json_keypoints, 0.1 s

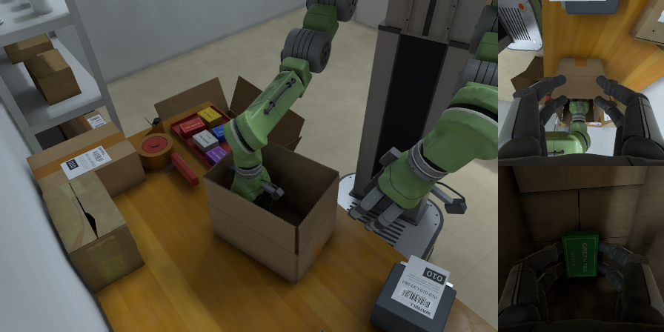R 590 -124 783, 0 0 -100, 100 0 0, 45, tips 19 -30 146, 18 30 146, -18 31 146, -18 -30 146. L 587 153 990, 1 -43 -91, 100 3 0, 44, tips 19 30 147, 18 -30 146, -18 -30 147, -18 31 146. Base. Camera 1056 298 1536, -54 -49 -69, -62 78 -7
{"right": {"points": [590.9, -123.1, 902.5, 558.1, -123.7, 782.6, 622.7, -123.6, 782.4], "thumb": [18.5, -30.3, 146.3], "index": [18.4, 30.3, 146.3], "middle": [-18.4, 30.7, 146.2], "ring": [-18.4, -30.0, 146.0]}, "left": {"points": [586.5, 204.4, 1098.4, 619.6, 154.3, 989.7, 555.3, 152.5, 989.9], "thumb": [18.7, 30.2, 147.0], "index": [18.4, -30.2, 146.5], "middle": [-18.4, -30.2, 146.6], "ring": [-18.4, 30.8, 146.4]}, "base": [0.0, 0.0, 0.000]}

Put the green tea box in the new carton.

{"right": {"points": [590.7, -122.9, 900.1, 565.7, -123.5, 780.0, 615.8, -123.3, 780.1], "thumb": [18.5, -26.3, 145.8], "index": [18.4, 23.8, 145.3], "middle": [-18.4, 24.7, 145.2], "ring": [-18.4, -24.5, 145.5]}, "left": {"points": [585.6, 204.7, 1098.6, 618.8, 154.6, 989.8, 554.4, 152.9, 990.0], "thumb": [18.7, 30.3, 147.0], "index": [18.4, -30.3, 146.4], "middle": [-18.4, -30.3, 146.6], "ring": [-18.4, 30.9, 146.3]}}
